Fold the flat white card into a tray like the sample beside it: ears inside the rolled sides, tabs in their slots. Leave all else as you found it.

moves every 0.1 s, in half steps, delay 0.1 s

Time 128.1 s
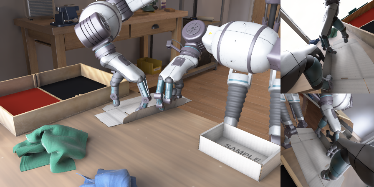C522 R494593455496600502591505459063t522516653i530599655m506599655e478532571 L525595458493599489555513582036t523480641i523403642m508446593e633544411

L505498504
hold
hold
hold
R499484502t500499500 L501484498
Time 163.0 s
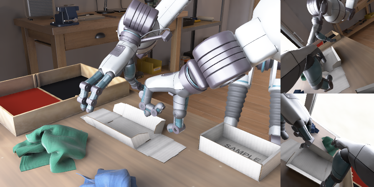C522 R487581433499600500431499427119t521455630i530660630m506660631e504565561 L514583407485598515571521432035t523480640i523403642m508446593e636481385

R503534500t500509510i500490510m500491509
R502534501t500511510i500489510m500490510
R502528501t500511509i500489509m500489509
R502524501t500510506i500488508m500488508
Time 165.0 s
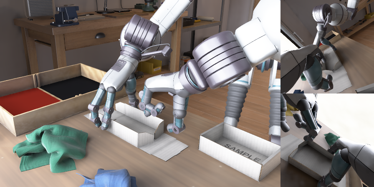C522 R487592433499600500431499427107t521490652i530617657m506619655e508567564 L514583407485598515571521432035t523480640i523403642m508446593e636481385

Rt502512503i500493500m500496500
Rt502512503
Rt502513503i499491501m500495500 L503506497498500499500
Rt502514503 L511520491497500497500
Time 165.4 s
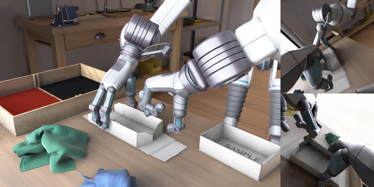C522 R488592433500600500431500427102t520493654i530615656m506615655e507567564 L514583407485598515571521432035t523480640i523403642m508446593e636481385

R498506499t502515503i499490501 L516534485497500495500
R498510499 L520540483497500495500
R498514499t502515503i500488501m500494500 L520540483495500496500
R500516500 L520540483495500496500
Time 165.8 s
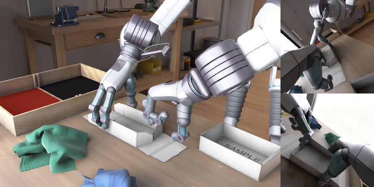C522 R487592433500600500432500427099t520495654i529615656m506614655e507567564 L517588404488598513571518432035t523480640i523403642m508446593e636483386

R500518500 L516532485495500496500
hold
R500518500t501519503i500490500 L500506497
hold
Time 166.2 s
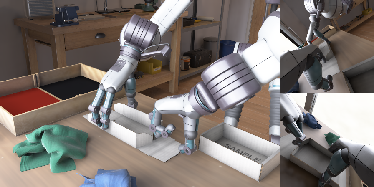C522 R487592433500600500431500427101t520493654i530614656m506614655e507567564 L521594401490599510571514432035t523480640i523403642m508446593e636485386

hold
hold
hold
L495500496
hold
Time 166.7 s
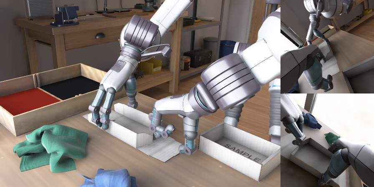C522 R487592433500600500431500427098t520496654i530615655m506614655e508568564 L521595401490599510571514431035t523480640i523403642m508446593e636485386

hold
hold
L501510498500502500500
L503520497500504500500
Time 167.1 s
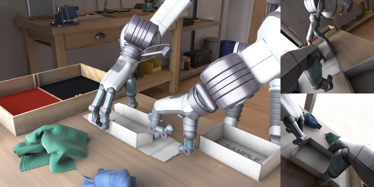C522 R487592433500600500431500427098t520496654i530615655m506614655e508568564 L521595401490599510571514431035t523480640i523403642m508446593e636485386

L503524497
L500520497
L498514499t499501501
L498514499
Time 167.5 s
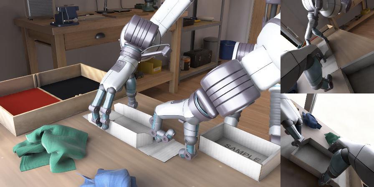C522 R487592433500600500431500427098t520496654i530615655m506614655e508567564 L522598401490599510570514430034t523479639i523403642m508446593e636488386

Lt499503502
hold
L497512500
L495508503t499504502
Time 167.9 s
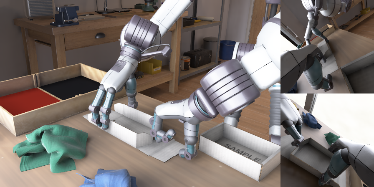C522 R488592433500600500431500427098t520496654i530615655m506615655e508568564 L522598401491599509570513430034t523479640i523403642m508446593e636487386

L491504508t499504503
L485504511i500499501
L483506514t499502502
L485508511
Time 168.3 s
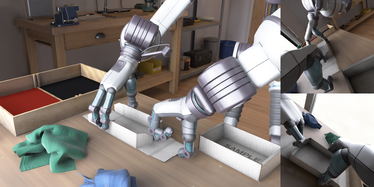C522 R488592433500600500431500427098t520496654i530615655m506615655e508568564 L520597402491599509570513430038t523484642i523405642m508446593e635487386

L491506508t499499500i500496500
L495502506t499498500i499494501
L495498506t499498499
L494492508t500498499i499493501
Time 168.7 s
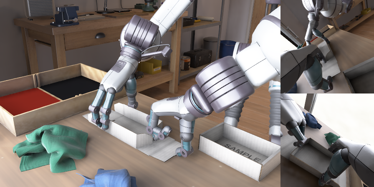C522 R488592433500600501431500427099t520496654i530615655m506615655e508568564 L519596403490599510570514430036t522483642i523407642m508446593e634487387

L494490508t501498499i499493501
L491488508i499494500
L488486511i499494500
L487482512506500505500t501497498
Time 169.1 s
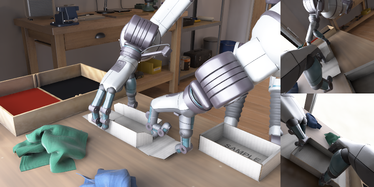C522 R487592433500600501431500427098t519496654i530614655m506614655e508568564 L519594403490599510570514430037t522483642i523404642m508446593e634485386

L488480511514500512500t501496498i499496500
L492484509521502518500i500503500
Rt503516503i500489501m500493500 L492484509526500525500t500494498
L491488511529500527500i500504500
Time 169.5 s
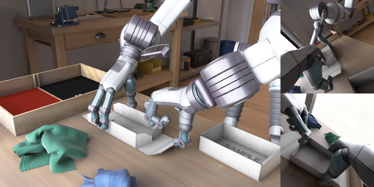C522 R487592433500600500431500427098t519496654i529615655m506614655e508567564 L517589404481596519568527432040t523483641i522400643m508446593e639489386

L494492508529500527500t500495498i500502500
L508500494523500522500
L524508475517500514500
L533516465511500509500t501501501
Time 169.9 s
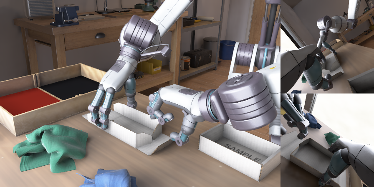C522 R487592433500600500431500427099t519495654i529615655m505614655e507567564 L518586404466588534562548438033t523477639i523403643m508446593e648504386

L530520468506500505500t500503502
L516532482502500501500
L497536497497500497500t500502501
L483528514497500495500
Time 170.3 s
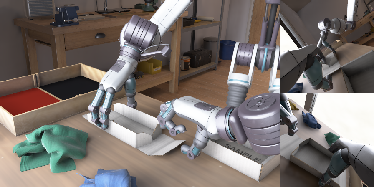C522 R487592433500600501431500427099t519495654i529615655m505614655e507567564 L523591399464586537561552440036t523480641i523403643m508446593e653510387

L477510520497500495500
L475502523
L475500523498500499500
L476502522
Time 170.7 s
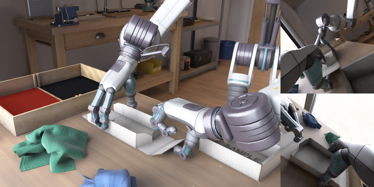C522 R487592433500600501431500427099t519495654i529615655m505614655e507567564 L518593404466587535562549439036t523481641i523403643m508446593e648510388

L477502520
L479500519
L480496517502500501500
L484488513505500507500
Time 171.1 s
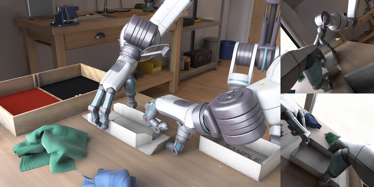C522 R487592433500600501431500427099t519495654i529615655m505614655e507567564 L515593408466587535562549439037t523481641i523403643m508446593e645510389

L488484511506500508500
L491480508509500508500
L487476510509500508500t499497499
L485480511509500508500t499497499
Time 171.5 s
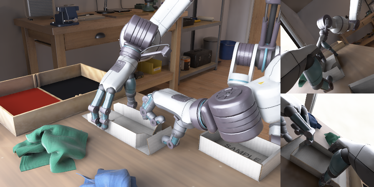C522 R487592433500600501431500427099t519495654i529615655m505614655e507567564 L512589410462584538560554441038t523483641i523403643m508446593e645512389

L487480512509500508500t499497499
L487482512508500506500
L483486514506500505500t500499500
L479490519
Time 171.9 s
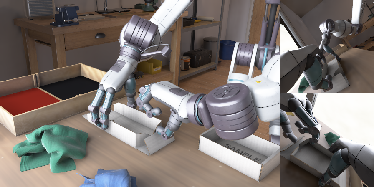C522 R487592433500600501431500427099t519495654i529615655m505614655e507567564 L509584413458580543557560444035t522480640i523403643m508446593e645514390

L477496520
L484498513t501501501
hold
hold
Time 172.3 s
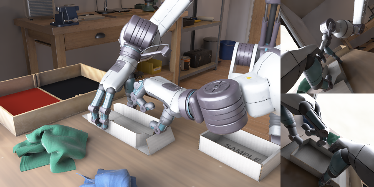C522 R487592433500600501431500427099t519495654i529615655m505614655e507567564 L505582417457579544556561445035t522479641i523403643m508446593e643515391

Lt501501500
hold
hold
L498504499
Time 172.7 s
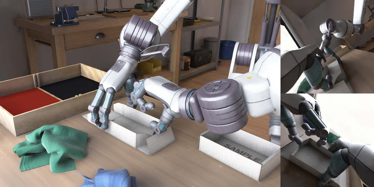C522 R487592433500600501431500427099t519495654i529615655m505614655e507567564 L505582417457579544556561445035t523480641i523403643m508446593e643515391

L498506499t501501500
hold
Lt500502500
hold
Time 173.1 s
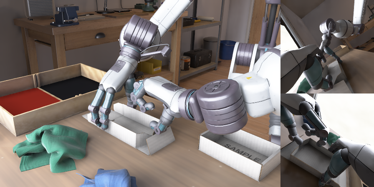C522 R487592433500600501431500427099t519495654i529615655m505614655e507567564 L505582417457579544556561444035t523480641i523403643m508446593e642515391

hold
hold
L509496487498500499500t500503500e508482491
L521488476495500496500t501503500e517468483
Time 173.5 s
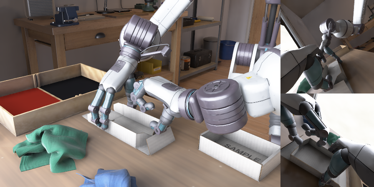C522 R487592433500600501431500427099t519495654i529615655m505614655e507567564 L505582417457579544556561444035t523480641i523403643m508446593e642515391

L531488463494498495500
L538498459495500493500t500499500
L542502454495500493500
L540508456495500493500
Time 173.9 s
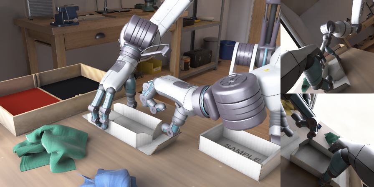C522 R487592433500600500431500427099t519495654i529615655m505614655e507567564 L513580409460583540559556442037t523482641i523403643m508446593e647508387

L539520457494500495500
L534532463495500493500
L522540474495500493500
L508540491
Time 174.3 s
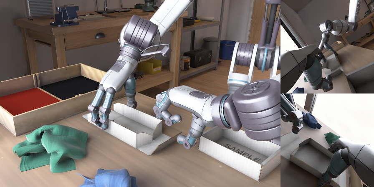C522 R487592433500600501431500427099t519495654i529615655m505614655e507567564 L521585401464586537561551440036t523481641i523403643m508446593e652506386

L497540500495500496500
L495538503
L496522502
hold
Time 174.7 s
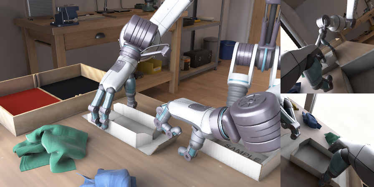C522 R487592433500600500431500427099t519495654i529615655m505614655e507567564 L521593401466587535562549439036t523481641i523403643m508446593e650509387

hold
L498502499
L497504500t501498497i501502497
L496508499501504498500t500498500i500501500
L494512500501506498500t500495499i500504499m500500498
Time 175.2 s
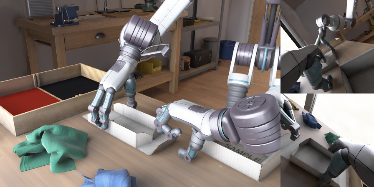C522 R487592433500600500431500427099t519495654i529615655m505614655e507567564 L521593401466587534562549439035t523480640i523404642m508446593e650510387

L493512502500508500500t501497496i501502496m500500501
L494510500500506500500t501497493i502503493m500500501
L496506499500504500500t501498495i501502495
L497508500t500498498i501503498
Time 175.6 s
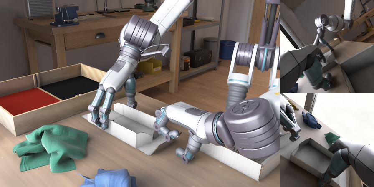C522 R487592433500600500431500427099t519495654i529615655m505614655e507567564 L520595401467587536559549436029t524476636i524407637m508446593e646511388

L497508500502500501500i500504500
L497508500503500503500t499496500i500505500
L497510500t499493500i500505500
Li501505500
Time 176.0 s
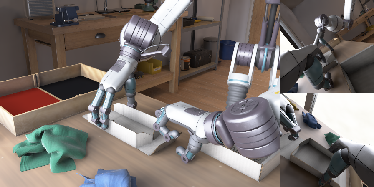C522 R487592433500600500431500427099t519495654i529615655m505614655e507567564 L520595401468588536559548436025t525474634i525412636m508446593e646511389

L494510500t500496500i501505500
Li501505500
Lt500498500
Lt500497500
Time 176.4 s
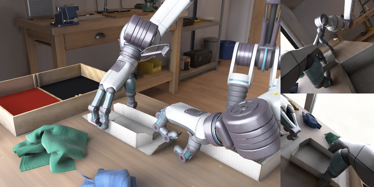C522 R487592433500600500431500427099t519495654i529615655m505614655e507567564 L520595401468587536559548436017t525469634i526417636m508446593e646511389

Lt500496500
Lt500500499i500502499
Lt500497498i500505498m500500498
Lt500494497i501507497m500501496
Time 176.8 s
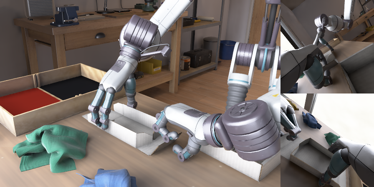C522 R487592433500600500431500427099t519495654i529615655m505614655e507568564 L520595401467587537559549436012t524466634i526420635m508446593e646512389

Li501507498
L498504499502500501500t500492498i501508498m501500496
Lt501494498i501506498m501500496
Lt500504503i499494503m500499504
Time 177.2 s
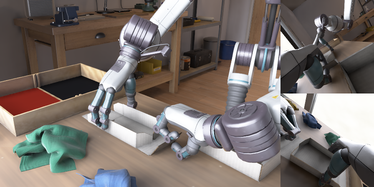C522 R487592433500600500431500427099t519495654i529615655m505614655e507568564 L520596401467587537559550436003t524460631i527427633m508447589e645512389

Lt500505503i499493503
Lt499502502i499498502m500499504
Lt500499501i500500501m500500502
Lt499495501i500504501m500500501
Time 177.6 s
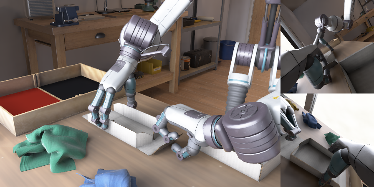C522 R487592433500600500431500427099t519495654i529615655m505614655e507567564 L520596401467587537558550436006t524461633i527425635m509446592e646513389

Lt500496500i500501500m499500500
Lt501494498i501504498m500500497
Lt500498500i500501500m500499500
Lt500497501i500504501m500500501
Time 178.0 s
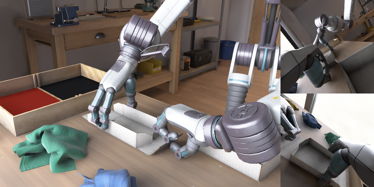C522 R487592433500600500431500427099t519495654i529615655m505614655e507567564 L520596401467587537558550436000t524456633i527428635m508446592e646513389

Lt499498501
Lt500496500i501505500
Lt500496500i501504500
Lt500500499i500501500
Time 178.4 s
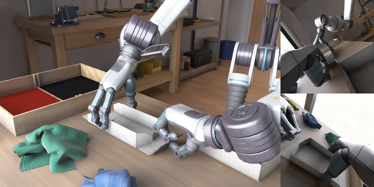C522 R487592433500600500431500427099t519495654i529615655m505614655e507567564 L520596401467587537558550436000t524453634i527432636m508446593e646513389

Lt501497498i501504498m500500499
L496498502497500497500t501493496i501508495m500501496
L492486506489500491500t502490495i502510494
L487476510485500484500t501491495m500500496
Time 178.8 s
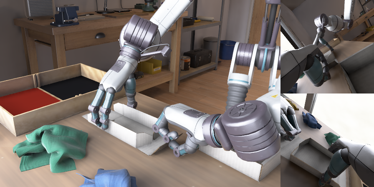C522 R487592433500600501431500427099t519495654i529615655m505614655e507568564 L520595402468588536559548435000t524452633i528433636m508446590e645512389

L485472511482500482500t501491495i502510494m500500496
L483474514479500482500t501490495m500500496
L480476517479502482500m500500496
L479476519480502480500m500500496
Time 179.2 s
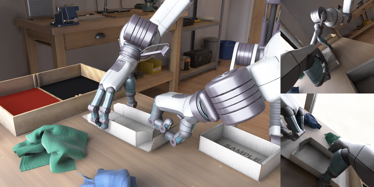C522 R487592433500600500431500427100t519494654i529615655m505615655e507567564 L518591403478595524564533430000t524452633i528434636m508446586e641498386

L476478522480502480500
L475480523479500482500m500500496
L474484525479500482500e441434520
L472486526483502483500e444452523
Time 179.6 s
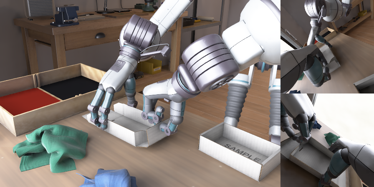C522 R487592433500600500431500427105t519491653i529617655m505616655e507567564 L514587406494600507568509427000t524453634i527433637m508446581e630481388

L473490529486502486500m500498499e448466524
Rt502520503i500488501m501492499 L475498526488502487500e450472525
L475502526488502487500e451476527
L482508521489502491500e462486520
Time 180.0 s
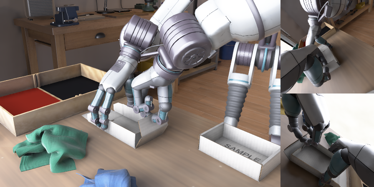C522 R487592433500600500431500427099t519495654i529615655m505615655e508567564 L510585410503600497568496426000t524453633i527433636m508445579e619472392

L490508512
L496508505
hold
hold
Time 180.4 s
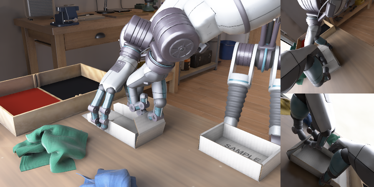C522 R487592433500600500431500428098t519496654i529615655m506615654e508568564 L508584412507599492567489427000t524453632i527432637m508444579e614469395

L492510506
L487512512t501492497i502509495e495524503
Lt500497499i501503498
L495512503503502500500t500501500i500501500
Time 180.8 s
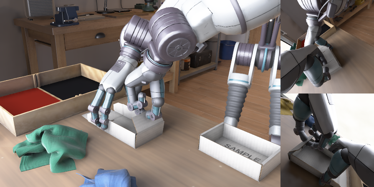C522 R487592433500600500431500428098t519496654i529615655m506615654e508567564 L507584414507599492567489427000t524453632i527431637m508444579e614470396

Li500500499
Lt500501500i500500499
Lt500501501
Lt500503501i500499499
